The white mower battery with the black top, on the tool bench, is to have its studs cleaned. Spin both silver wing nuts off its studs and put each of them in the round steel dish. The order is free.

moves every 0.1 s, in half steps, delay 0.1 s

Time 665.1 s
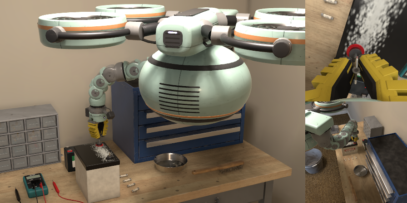C517 R444658658500600500441500419005e482591657

hold
hold
hold
hold
Re504512499
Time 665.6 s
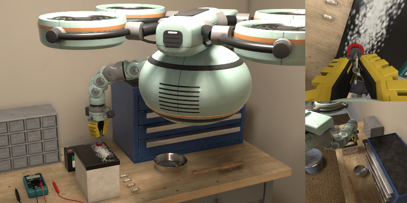C517 R444658658500600500441500419005e482590657

Re509526496
Re509530494
Re506528490
Re505526487
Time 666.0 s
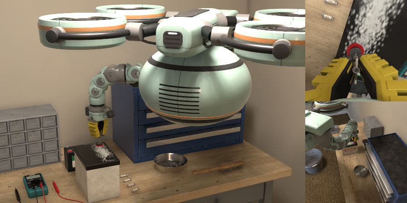C517 R444657658500600500441500419005e483595657

Re503526485
Re503522485
Re500522484
Re500522482
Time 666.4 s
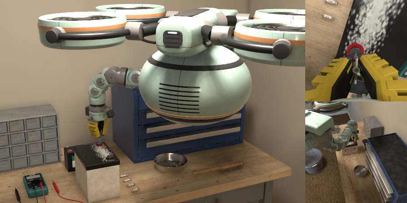C517 R444657658500600500441500419005e484600654

Re497522480
hold
R500502502e497516486
Re496520484
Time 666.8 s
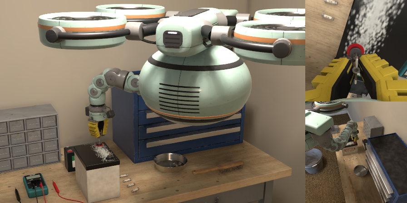C517 R444657658500600500441499419005e484604650

R508502498500510500500
R518500498502526500500e514510482
R532500495502546500500e525506476
R546504493500564500500e533516457
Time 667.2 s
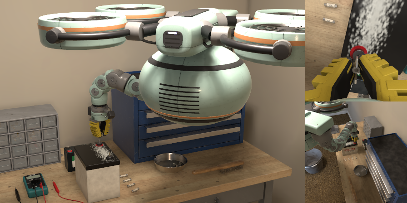C517 R446657658499600500431500428005e485607647

R555508491500572500500
R564512493500572498500
R570512494501568496500
R573512495501568496500
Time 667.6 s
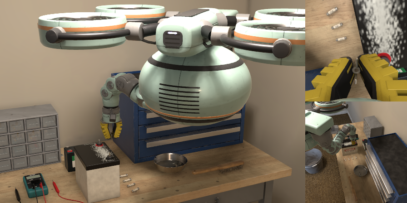C517 R459659657498600500404498472005e492612635

R584512501501576498500
R597512510501590498500
R607516520501600498500
R606522533501604498500e537514493
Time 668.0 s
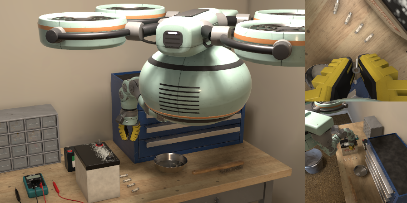C517 R478662658499600499405499532005e499616625

R601532544501600498500e535516510
R592546551501590498500
R580560553502566500500
R568572552502536500500
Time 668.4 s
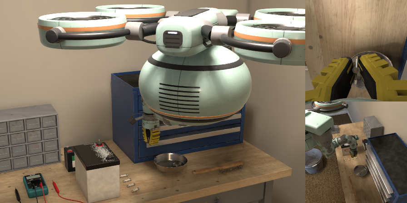C517 R499670667500600499448501585005e507620627

R556572547502514500500
R548568538
R537558528
R530546522e517522519
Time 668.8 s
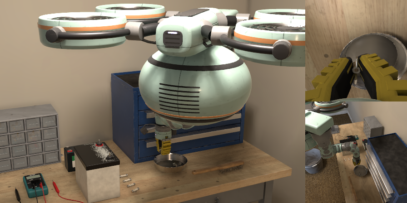C517 R511686676501600499458501591005e513629635

R520532516e508510515
R515520511
R510510506
hold
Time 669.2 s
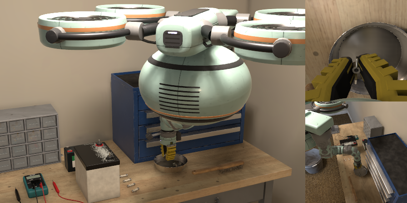C517 R515692679500600500457500590005e516632638

hold
hold
R497510503
R496520507
R496530507
